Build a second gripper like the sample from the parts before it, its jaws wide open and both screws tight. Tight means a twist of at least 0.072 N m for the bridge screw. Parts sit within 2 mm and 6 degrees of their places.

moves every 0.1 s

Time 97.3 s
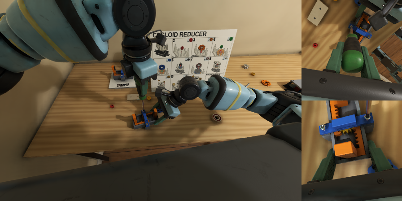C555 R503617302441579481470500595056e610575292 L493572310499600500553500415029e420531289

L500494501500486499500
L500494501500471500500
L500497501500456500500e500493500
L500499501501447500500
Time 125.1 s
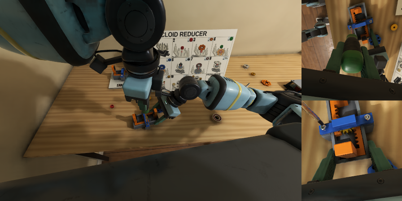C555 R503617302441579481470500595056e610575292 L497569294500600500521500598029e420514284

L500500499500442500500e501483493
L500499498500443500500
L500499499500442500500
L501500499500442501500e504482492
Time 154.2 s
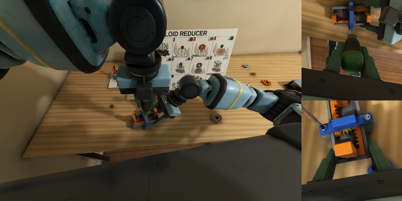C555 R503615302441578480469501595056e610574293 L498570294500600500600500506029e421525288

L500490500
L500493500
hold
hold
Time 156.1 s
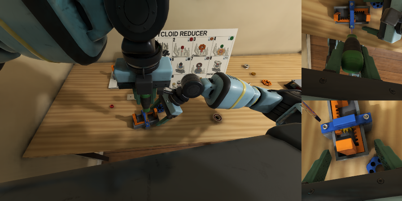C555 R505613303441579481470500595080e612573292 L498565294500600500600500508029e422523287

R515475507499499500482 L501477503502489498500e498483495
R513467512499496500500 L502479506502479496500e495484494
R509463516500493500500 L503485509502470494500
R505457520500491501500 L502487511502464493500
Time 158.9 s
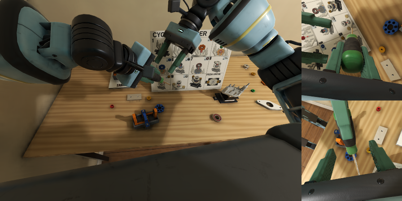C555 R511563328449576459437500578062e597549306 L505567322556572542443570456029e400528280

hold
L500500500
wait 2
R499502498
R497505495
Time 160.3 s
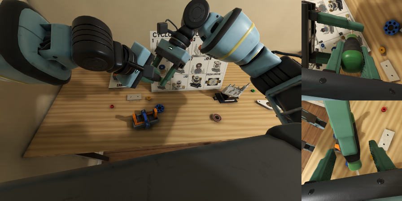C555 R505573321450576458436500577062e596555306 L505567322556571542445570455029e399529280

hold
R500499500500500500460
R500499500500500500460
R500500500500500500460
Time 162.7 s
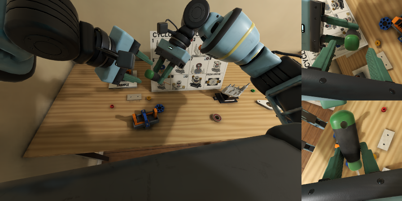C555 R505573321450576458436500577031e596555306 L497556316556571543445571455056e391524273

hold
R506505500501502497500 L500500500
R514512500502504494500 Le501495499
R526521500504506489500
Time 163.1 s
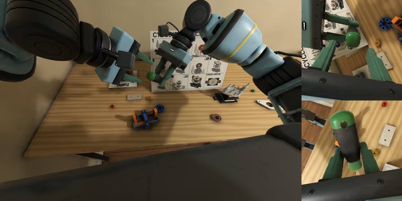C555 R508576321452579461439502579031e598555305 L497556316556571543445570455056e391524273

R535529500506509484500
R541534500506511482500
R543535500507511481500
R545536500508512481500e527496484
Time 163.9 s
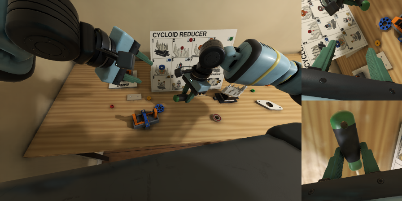C555 R542603322488599491470505595031e619555292 L496556316556571543445570455056e391523273

R523528500506507491500
R513520500503504495500
R504512500
R501506500
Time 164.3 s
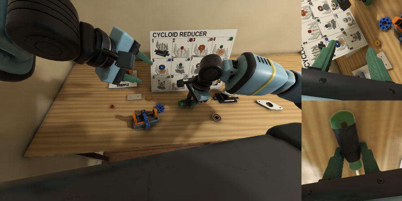C555 R551614321499600499478501598031e622557290 L496556316556571543445570455056e391523273

R500502500
hold
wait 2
R500503500
R500507500
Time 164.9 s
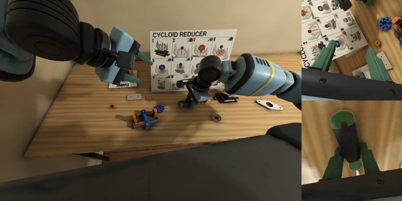C555 R551615321499600499478501598031e622558289 L496556316556571543445570455056e391523273

R500509500
R499509500500501500500
R499507500
R500505500
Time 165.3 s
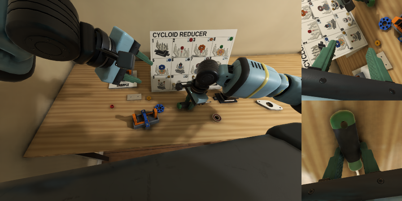C555 R550619321499600499479501598031e621559289 L496556316556571543445570455056e391523273

hold
hold
R500501500500500500523
hold
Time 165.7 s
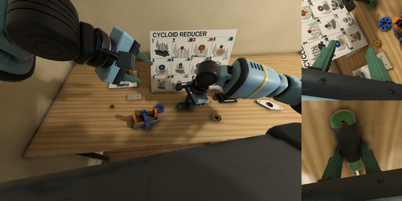C555 R551620321499600499479501598041e621560289 L496556316556571543445570455056e391523273

R500500500
hold
hold
hold
R500494500
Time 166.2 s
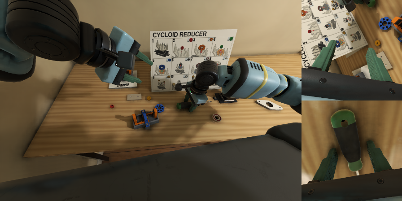C555 R551620321499600499479501598054e621560289 L496556316556571543445570455056e391523273

R500486500e502491501
R500475500
R500466500
R500462500
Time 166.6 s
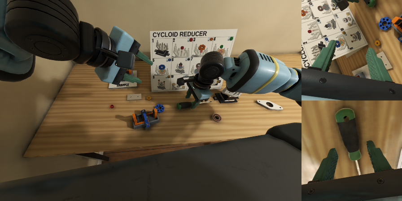C555 R551610322499600499479500598054e622555290 L496556316556571543445570455056e391523272

R501464500
R501472500
R500482500
R499492500
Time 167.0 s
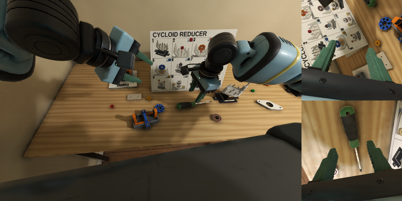C555 R551597322499600499479501598054e622550291 L496556316556571543445570455056e391523273

hold
R500500500
hold
hold
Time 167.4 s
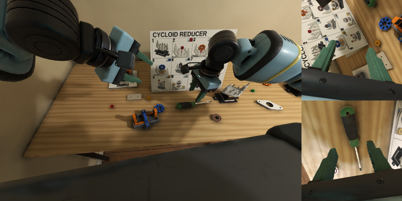C555 R551597322500600499479501598054e621550291 L496556316556571543445570455056e391523273

hold
hold
hold
hold
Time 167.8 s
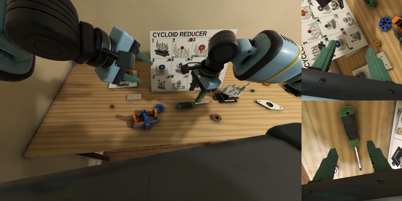C555 R551597322500600499479501598054e621550291 L496556316556571543445570455056e391523273

done
